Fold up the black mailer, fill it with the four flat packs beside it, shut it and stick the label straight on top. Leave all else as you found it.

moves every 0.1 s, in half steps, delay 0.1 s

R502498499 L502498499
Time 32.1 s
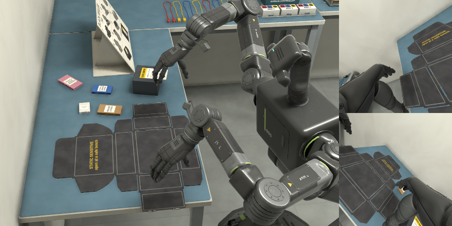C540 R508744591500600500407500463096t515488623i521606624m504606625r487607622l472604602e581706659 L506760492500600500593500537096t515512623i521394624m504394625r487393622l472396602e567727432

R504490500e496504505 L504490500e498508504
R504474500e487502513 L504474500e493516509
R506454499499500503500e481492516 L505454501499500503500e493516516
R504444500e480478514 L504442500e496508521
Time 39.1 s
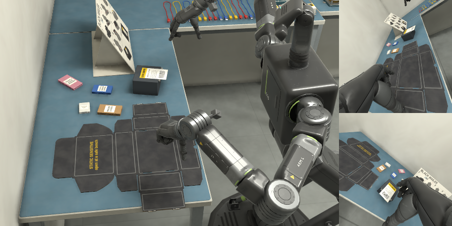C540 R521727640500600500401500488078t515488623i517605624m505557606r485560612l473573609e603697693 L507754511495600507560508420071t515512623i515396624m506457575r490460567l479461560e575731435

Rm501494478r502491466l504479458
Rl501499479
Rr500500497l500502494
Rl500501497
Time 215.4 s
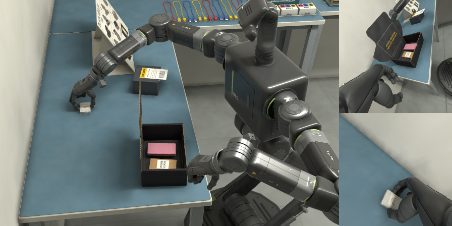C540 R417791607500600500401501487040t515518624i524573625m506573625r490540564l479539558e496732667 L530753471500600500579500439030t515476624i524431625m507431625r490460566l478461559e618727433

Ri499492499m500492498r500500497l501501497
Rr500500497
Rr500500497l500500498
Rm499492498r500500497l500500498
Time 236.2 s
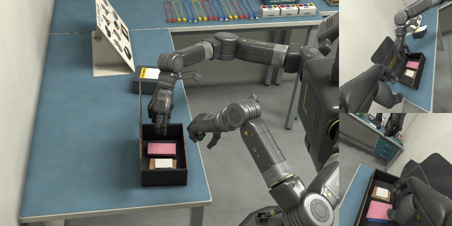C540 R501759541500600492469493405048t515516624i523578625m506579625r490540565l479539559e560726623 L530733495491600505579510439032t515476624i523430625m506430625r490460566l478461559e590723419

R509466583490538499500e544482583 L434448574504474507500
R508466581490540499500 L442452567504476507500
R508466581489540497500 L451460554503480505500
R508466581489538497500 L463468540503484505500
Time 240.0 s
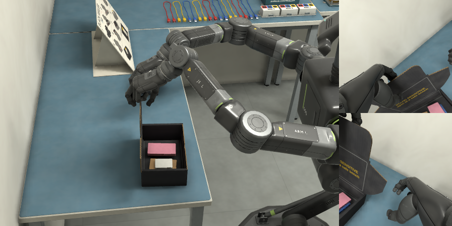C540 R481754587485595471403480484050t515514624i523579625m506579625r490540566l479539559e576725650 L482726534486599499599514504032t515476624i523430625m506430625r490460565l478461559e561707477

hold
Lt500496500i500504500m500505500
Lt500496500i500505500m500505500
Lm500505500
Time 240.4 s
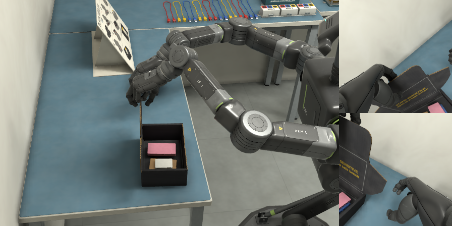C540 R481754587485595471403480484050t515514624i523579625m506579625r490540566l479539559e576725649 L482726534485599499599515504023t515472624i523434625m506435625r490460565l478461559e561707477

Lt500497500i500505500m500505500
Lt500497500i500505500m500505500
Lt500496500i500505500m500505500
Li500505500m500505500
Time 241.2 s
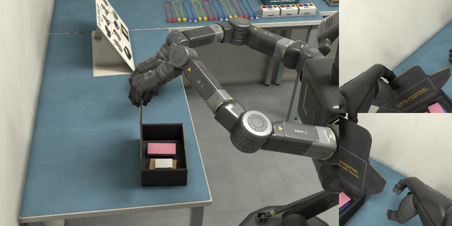C540 R481754587485595471403480484050t515514624i523579625m506579625r490540566l479539559e576725649 L482726534485599499599515504005t516464624i524444626m506443626r490460564l478461559e561707477

Lt499496500i500499499
Lt500496500
Lt500496500m500499500
L502512499t501495498i499504499m500502499
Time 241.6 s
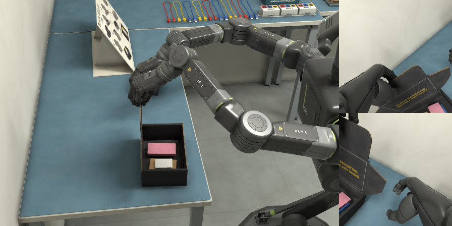C540 R481754588485595471403480484050t515514624i523579625m506579625r490540566l479539559e576725650 L482726534485599499599515504002t515460624i524443625m506442625r490460565l478461559e561707477

L502518499t502482492i498510496m500509496r500499499l501500498
L502520499t504471484i497516493m499514492r500500497
L502520499t505468482i497517492m499515492r500500497l501499497
Li497516493m499513493r500499498
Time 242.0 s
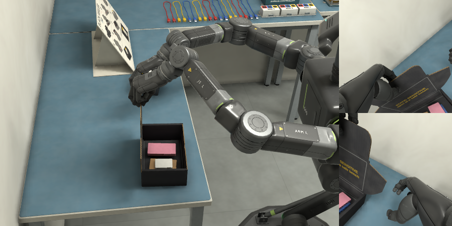C540 R481754588485595471403480484050t515514624i523579625m506579625r490540566l479539559e576725649 L482727534485599499599515504000t515457623i524445624m506445623r490459561l479461557e561707477

Lt504469483r500499498l501499498
Lr500499498l500500498
Lr500499498l500500498
hold
Lr500499498l500499498
R501496497
hold
Lt504470483i494516493r500500498l500499498
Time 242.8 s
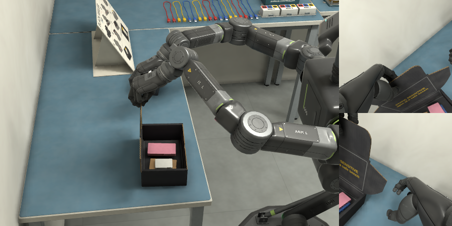C540 R481754587485595471403480484050t515514624i523579625m506579625r490540566l479539559e576725649 L482727534485599500599515504000t516457623i526446624m506445623r490456557l478459553e561707477

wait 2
R510508457e491496489 L502520499
R520516423498502501500e484498481 L502522499
R537514432500502507500e499502498
R547508470498504513500e521510525
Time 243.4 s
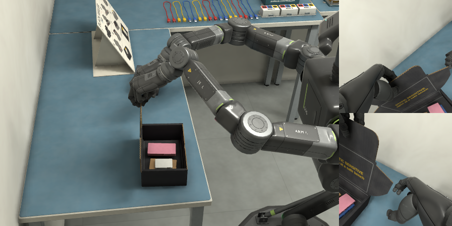C540 R483756580485594471403480484050t515514624i523579625m506579625r490540566l479539559e574724647 L482727534485599500599515504000t515457623i525446625m506445623r490456556l478458551e561707477

R554504489495506519500e534516538
R557504483494506522500e531522533
R553504469495506526500e526528524
R545502457495506526500i501498500e513532511
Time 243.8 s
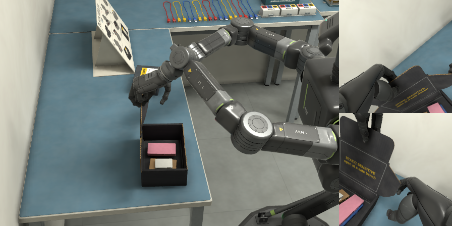C540 R492757576473591469406468489051t515514624i523581625m506579625r490540566l479539559e579727653 L482727534485599500599515504000t515457623i525446625m506445623r490456556l478458551e561708477

R535500449493506527500e500536496
R528502444494506529500i501498500e488542484
R516500440494508529500i501498500
R506500439494508529500
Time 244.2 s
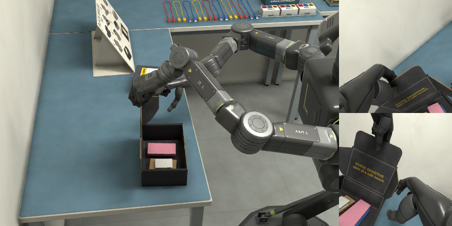C540 R499758567455583468413451495050t515514624i523579625m506579625r490540566l479539559e580734653 L482727534485599500599515504000t515457623i525446625m506445623r490456556l478458551e561708477

R491498438494506529500
R482500441493506527500i501501500
R473498451495504519500
R469496460499502510500i501503501e474512460
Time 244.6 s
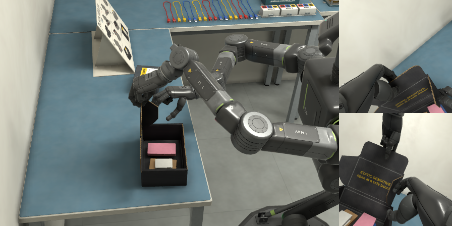C540 R498757556438571467424435501048t515514624i524576625m506579625r490540566l479539559e575744645 L482727534485599500599515504000t515457623i525446625m506445623r490456556l478458551e561708477

R465494472i501503501e476496468
R467494480i501504501e482494473
R477496488e490500483
R494498497i500503500e498498497
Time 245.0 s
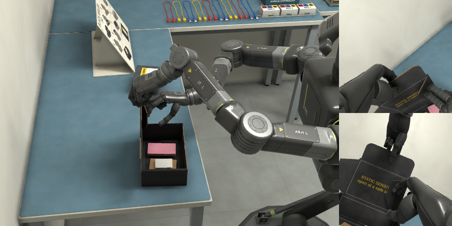C540 R491756550435568467427432503049t515514624i524578626m506578625r490540566l479539559e570745638 L482727534485599500599515504000t515457623i525446625m506445623r490456555l478458551e561708477

R531498521500500500500i499500499m501503501e518500527
R560496543m501503501e537496555
R555496558e545494561
R528498563e545490557
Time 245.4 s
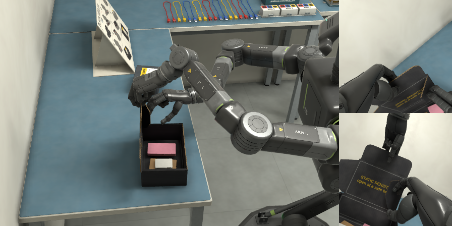C540 R494756552435568467427432503050t515514624i524579625m506579625r490540566l479539559e573745642 L482727534485599500599515504000t515457623i525446625m506445623r490456555l478458551e561708477

R508500565e544488551
R502502559e541488546
R502500538e526492529
Re512496512
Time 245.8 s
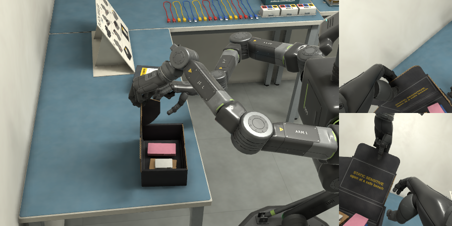C540 R500756566435568467427432503050t515514624i524579625m507580626r490540566l479539559e582743653 L482727534485599500599515504000t515457623i525446625m506445623r490456555l478458551e561708477

hold
hold
hold
hold
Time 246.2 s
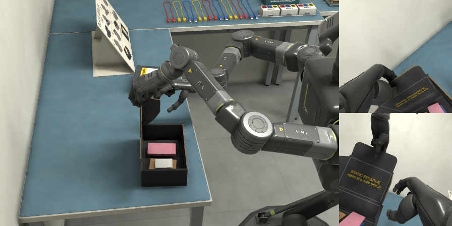C540 R500756568435568467427432503050t515514624i524579625m507580626r490540566l479539559e583743654 L482727534485599500599515504000t515457623i525446625m506445623r490456555l478458551e561708477

hold
R499500498
hold
R499502498
hold
R498500497
hold
R499498498 L500518500t502484493i497508497m500507497
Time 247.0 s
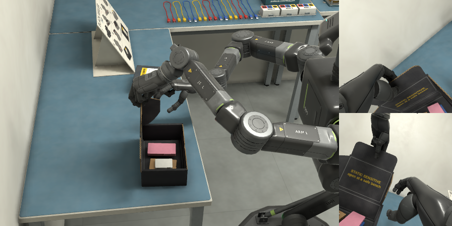C540 R500756568435568467427432503050t515514624i524579625m507580626r490540566l479539559e583743654 L482727534485599500599515504000t515457623i525446625m506445623r490456555l478458551e561708477

L500510500t499500500i500501500m500501500
L500506500t500501500i500499500m500499500
L502506499t500501500i501498500m500498500
L503492498i500500499m500499500
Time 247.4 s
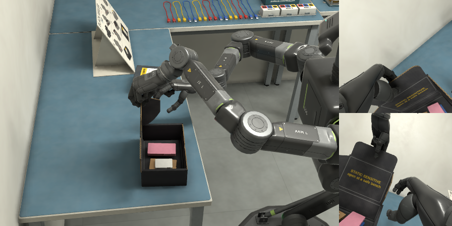C540 R499756568435568467427432503050t515514624i524579625m507580626r490540566l479539559e583743654 L482727534486599500599514504000t515459623i525445625m506444624r490456555l478458551e561707477

L503466498i500499500m500499500
R506484499503500498500t500505500i500495500m500495500 L503434489t500506500i500495500m500494500r500501502l500501501
R509458499507500491500 L505408474503502501500t500516500i500487500m500488501e515448503
R512428497511500487500t500505500m500495500 L505422446508506502500t500521500i499483500m500482501r500502506l500501504e511466468
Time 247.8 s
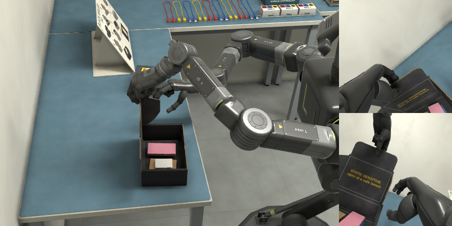C540 R499755568435569467427432502049t515515624i524579625m507579626r490540566l479539559e583742654 L481722534486599499599514504003t515461623i525442625m506442624r490457556l478458551e562704479

R515404498514500480500t500504500i500496500m500495500e487458498 L501456411514510504500t500521501i499482501m500481502r500501504l501502506e511500419
R515392494518498475500t500504500i500496500m500495500e481408491 L497494388519512505500t500513501m500488501r500502506e509532390
R513392490520498474500t500500499i500501500m500499500e478388483 L496512379521512504500i500494500m501495500r500501505l500500503e513544383
R505394481520502474500t501509498i500496499m500495498r500500499l500500499 L498518383521512504500l500500502e522550392
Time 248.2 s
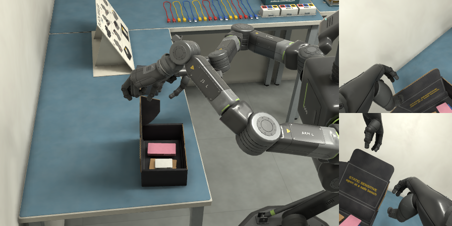C540 R502739568445579473419442496037t515521624i524573625m507572626r490540566l479539559e580730653 L481711520484598508599516500047t515484624i524423626m506421626r490459561l478460557e564702465

R492408458520504472500t500501500i500498500m500499500r500500501l500499500 L500516386521512504500e528546402
R478420439521506469500t500508499i500496500m500495499r499500500l500500499 L502528392518512503500r500500501l501501502
R469428423521508469500t501517496i499491499m499491498r500500498l500500498 L503546398515510503500
R463440417519508473500t500502500i500499500m500499500r499500500l501500500 L507568417511506503500
